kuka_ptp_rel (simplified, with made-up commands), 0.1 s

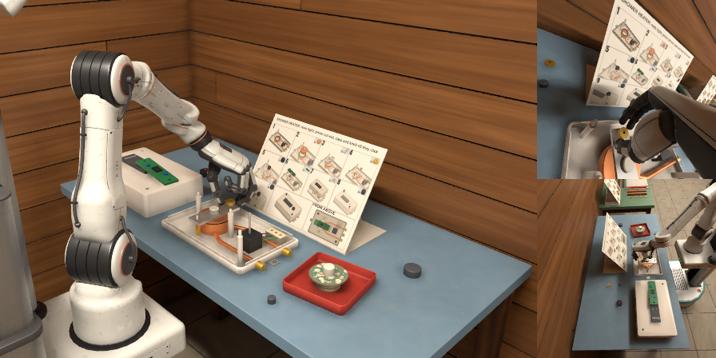R joints -32 7 116 -61 61 78, 556 176 77, -1 0 -100, 81 -59 -1, 32, tips 21 40 177, 34 93 178, 9 93 178, -14 57 94, -31 57 83. Torso joints 441. Base. Camera -384 -929 787, 64 65 -41, 72 -70 2

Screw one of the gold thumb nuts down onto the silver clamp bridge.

PTP_REL {A1 1.71, A2 -1.64, A3 1.98, A4 2.89, A5 -6.52, A6 -6.17}
GRIP(22.3)
SET_thumb({thumb_x 0.0, thumb_y 1.5, thumb_z 0.0})
SET_index({index_x 0.0, index_y -1.5, index_z 0.0})
SET_middle({middle_x 0.0, middle_y -1.7, middle_z 0.0})
